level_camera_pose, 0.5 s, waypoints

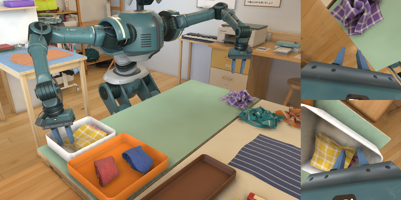R -323 543 801, 17 99 0, -99 17 -1, 34. L 467 446 1314, -1 100 0, -100 -1 7, 35. Base. Camera 565, 0 42 91, 100 1 0
R419636450517599500401517499034 L617612578499600500400499507035 B500500500

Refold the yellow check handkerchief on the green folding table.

R421635450517599500401517498023
